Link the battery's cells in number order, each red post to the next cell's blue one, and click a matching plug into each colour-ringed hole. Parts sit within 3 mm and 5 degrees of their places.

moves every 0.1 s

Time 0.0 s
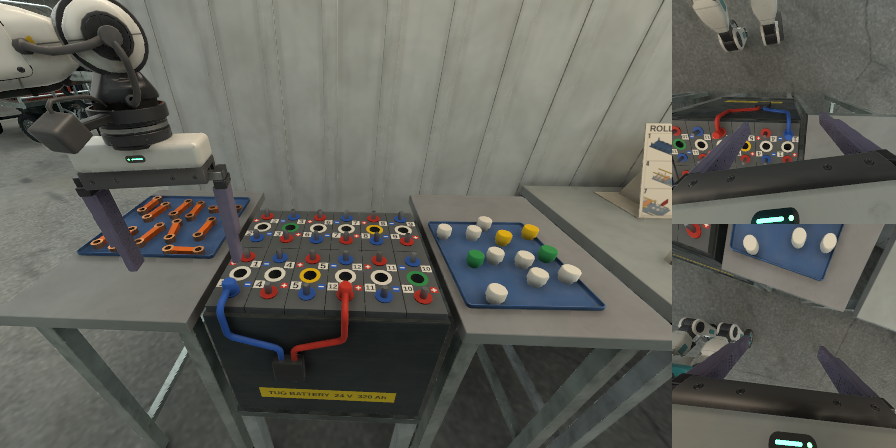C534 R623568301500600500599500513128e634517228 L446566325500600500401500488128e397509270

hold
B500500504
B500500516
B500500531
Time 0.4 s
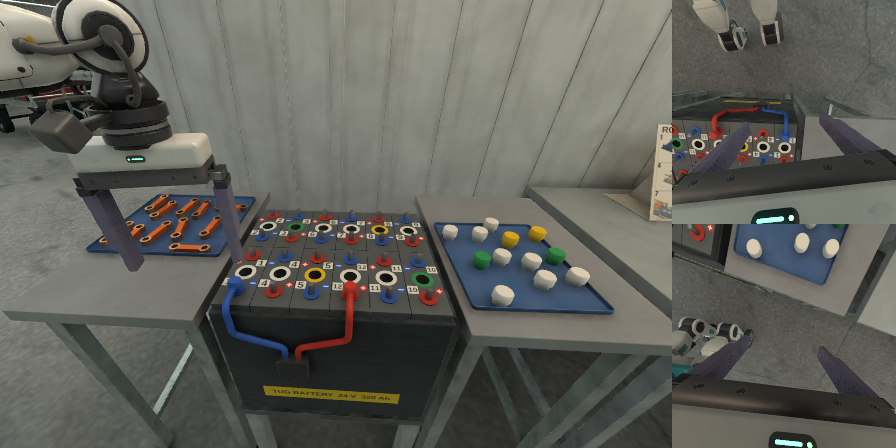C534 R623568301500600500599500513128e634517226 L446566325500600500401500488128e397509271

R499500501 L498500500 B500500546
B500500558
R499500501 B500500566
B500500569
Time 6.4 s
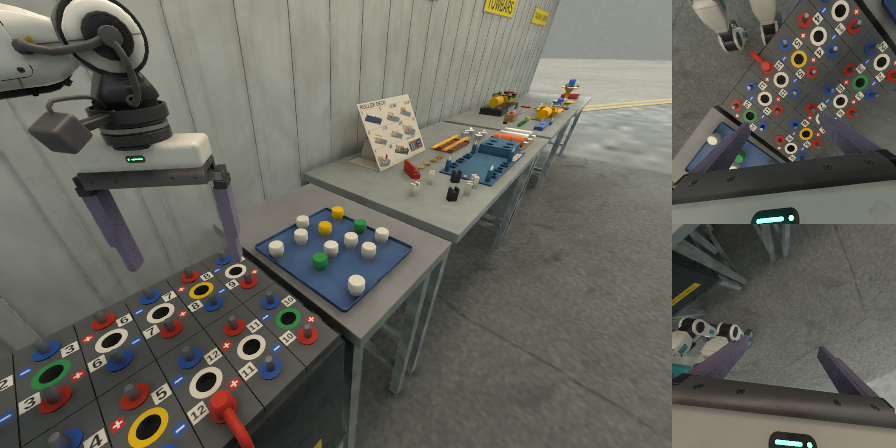C534 R623568300500600500599500513128e634517228 L446566325500600500401500488128e397509270

hold
hold
L494503498500497500460
L487506496500493500460
L478509493500488500460
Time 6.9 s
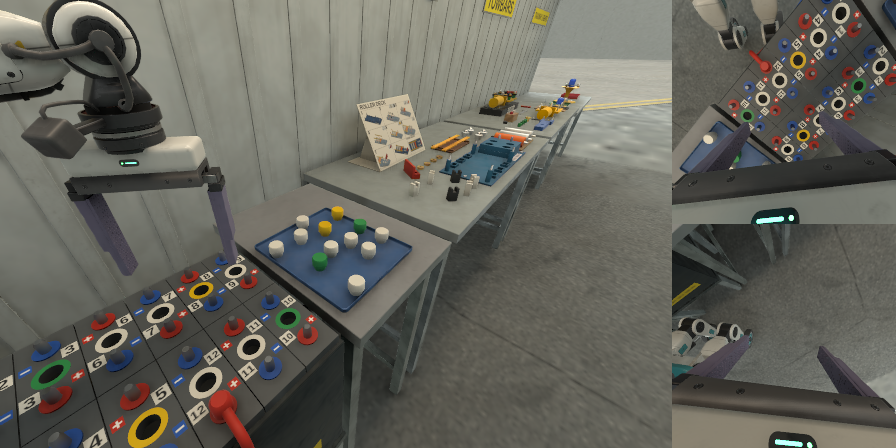C534 R623568300500600500599500512128e634517228 L444567324500600500402500483128e394510268

L472512491500485500500
L468513490500483500460
L466514489500482500460
L466514488500481500460
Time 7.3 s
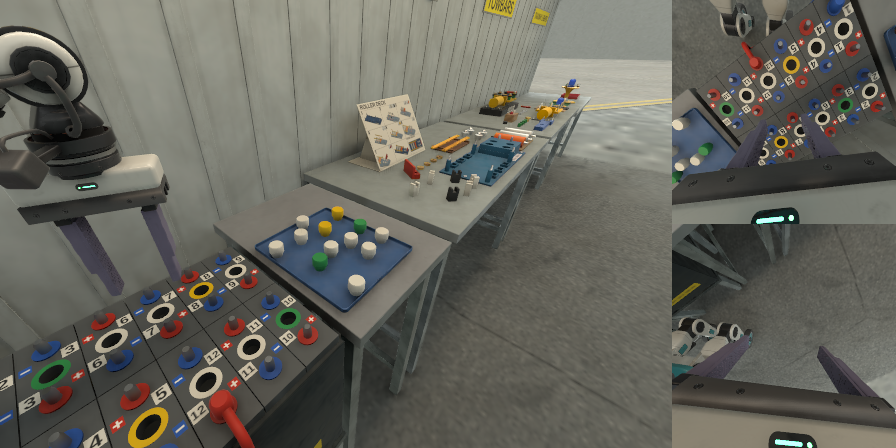C534 R623568300500600500599500512128e634517228 L430572320500600500409500459052e385514260

L466513488500481500477e480507477
L465513489499481500500e482507478
L465512489499481500500e483509478
L465512489500481500500e484510478
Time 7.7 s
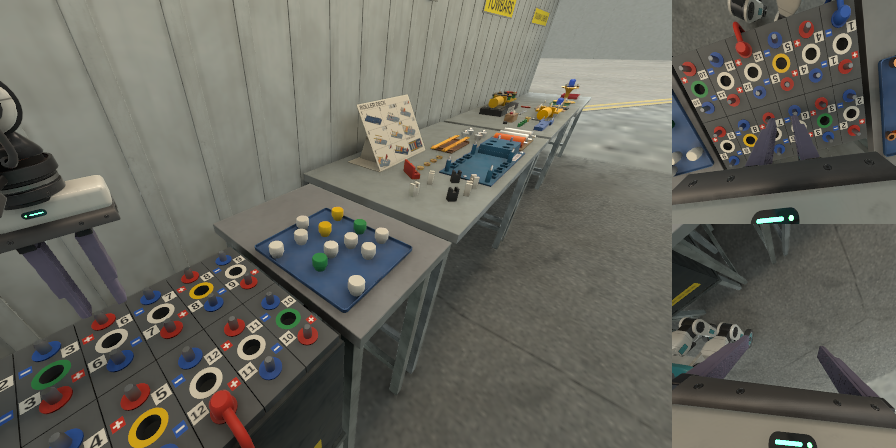C534 R623568300500600500599500512128e634517228 L415578315500600500425500434029e376518251

L466511489500482500500
L466510489500482500500
L465510489499481501500
L465510489499481501500
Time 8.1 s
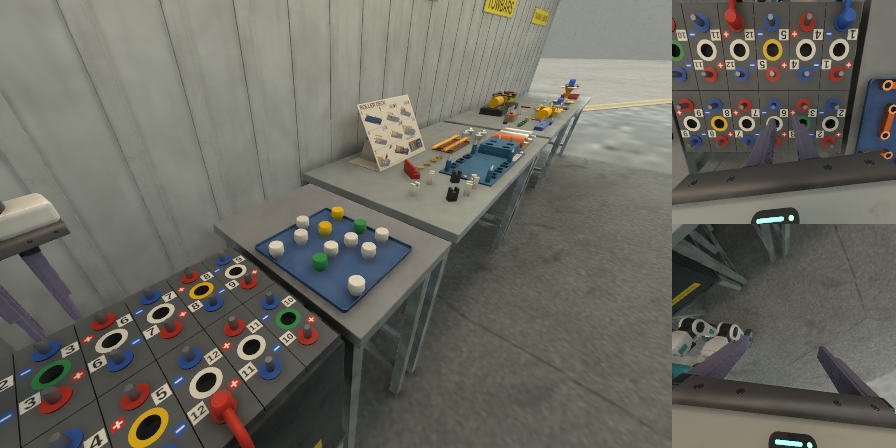C534 R623568300500600500599500512128e634517228 L400583310500600500446500416029e370523241

L466510489500481500500
L466509489500482500500
L465508489500482501500
L465508489500481501500
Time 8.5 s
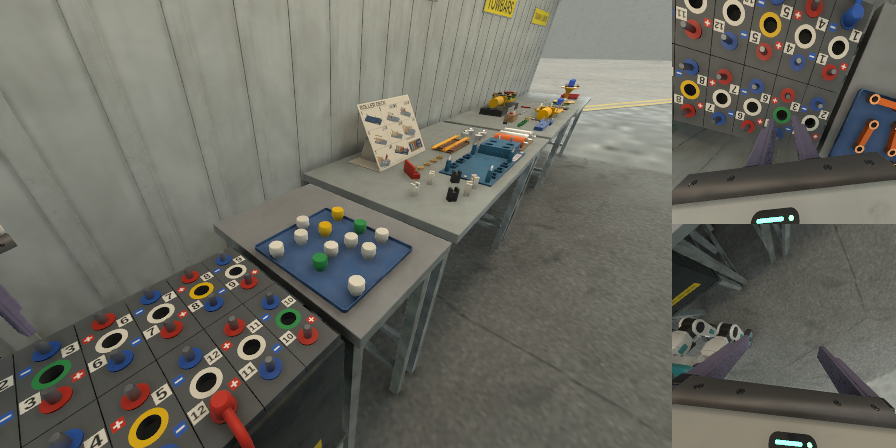C534 R623568300500600500599500513128e634517228 L385587305500600500471500404029e366528233

L465508488500481500500
L465507488500481500500
L466506489500481500500
L466507490500482501500
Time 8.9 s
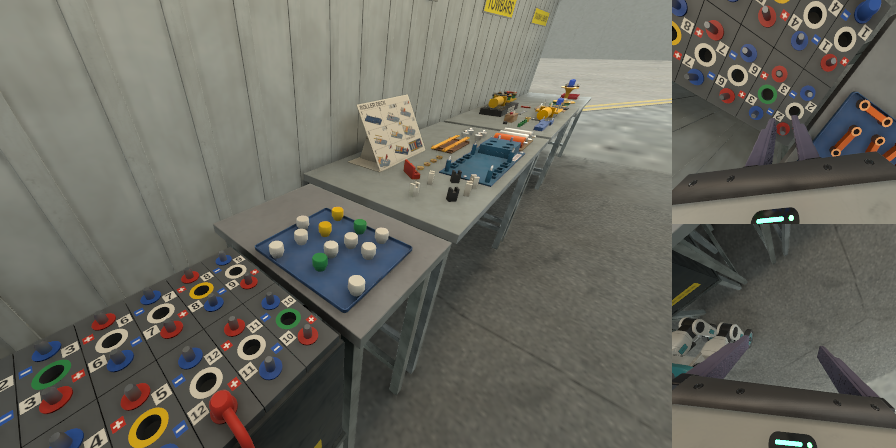C534 R623568300500600500599500513128e634517228 L370590300501600500500500400029e364532226

L466509489500482501500
L465511489500481501500
L465511489500481500500
L465510489500481500500
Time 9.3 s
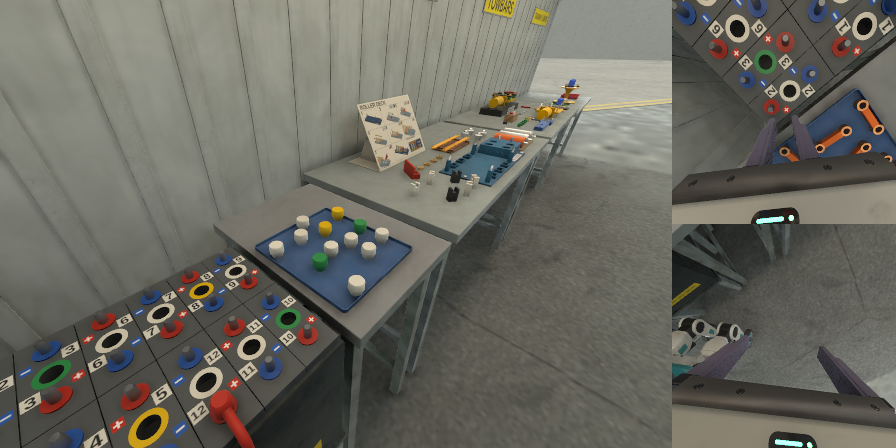C534 R623568300500600500599500513128e634517228 L355595296501600500528500404029e363535221

L465510489500482501500e500501494
L466511489500482501500
L466510489500481500500
L466512488500481500500
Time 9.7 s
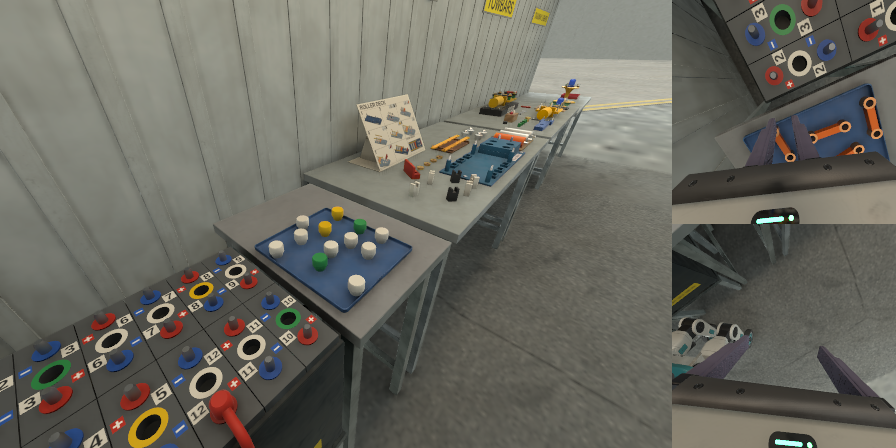C534 R623568300500600500599500513128e634517228 L340599291501600500554500416029e363536220

L466511490500482501500
L468511490500483501500
L471510491500484501500
L478507493500488501500
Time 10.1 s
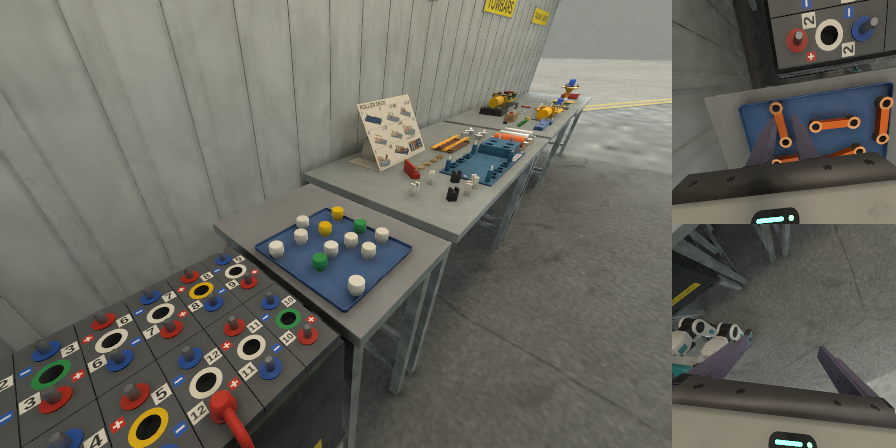C534 R623568300500600500599500512128e634517228 L326604287500600500574500433029e363536221

L485505495500492500500
L492505498500496500500
L497505500
L500503500
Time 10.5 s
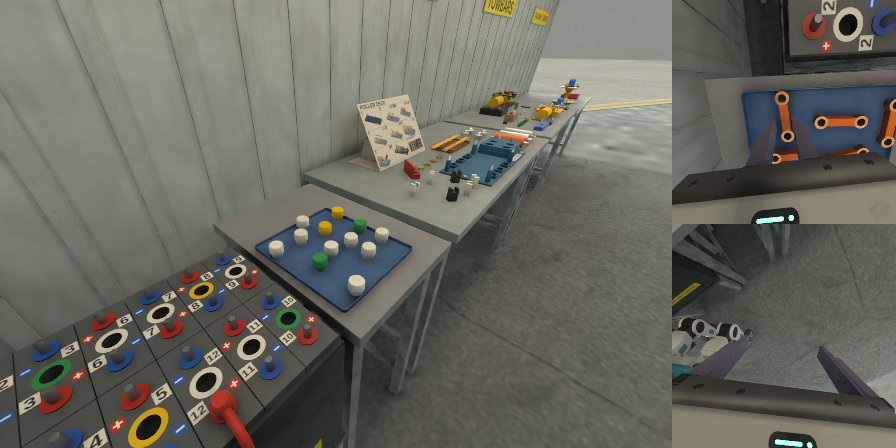C534 R623568300500600500599500512128e634517228 L322606285501600500579500439029e363537223

hold
L500500500
hold
L500501500
L501507499
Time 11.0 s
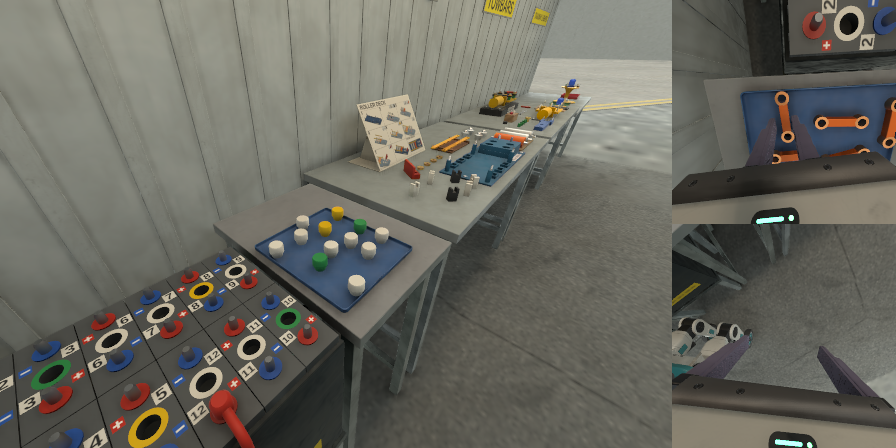C534 R623568300500600500599500513128e634517228 L322607285500600500579500438029e363537223

L501514498
L501518498
L501518499500500500471
L500512500
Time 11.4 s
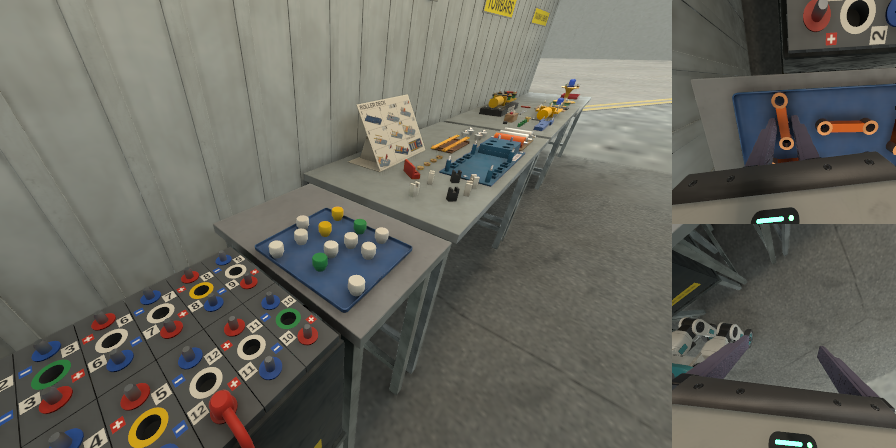C534 R623568300500600500599500513128e634517228 L322614285500600500579500438028e363538222

L500506501
hold
hold
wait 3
L500493500
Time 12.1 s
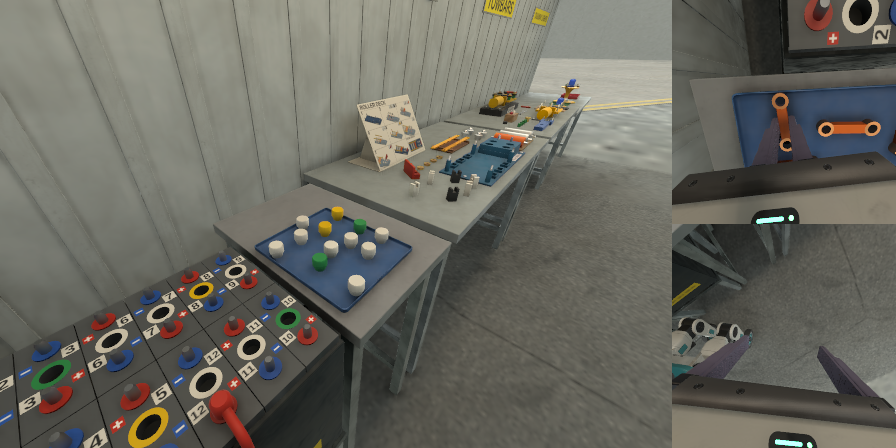C534 R623568300500600500599500513128e633517228 L322615285500600500579500439017e363538223

L501484500500499500500
L503476500500494500500
L507474499500489500500
L514477498500485500500
